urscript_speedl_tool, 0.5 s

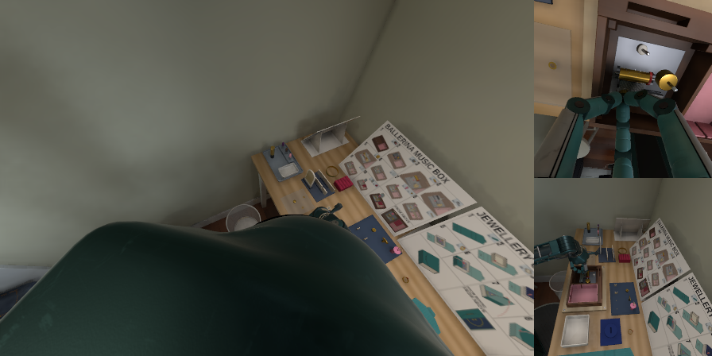R 205 776 179, 0 100 -1, 12 -1 -99, 4, tips 0 -11 152, 9 5 153, -9 5 152. Base. Camera 1607, 0 88 48, 100 0 0

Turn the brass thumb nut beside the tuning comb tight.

speedl(in_tool([0.001, 0.000, 0.015, 0.01, 0.00, -0.64]), a=5)
rq_move(248)
set_thumb([0.000, 0.000, 0.000])
set_index([0.000, 0.000, 0.000])
set_middle([0.000, 0.000, 0.000])
set_base([0.000, 0.000, 0.000])
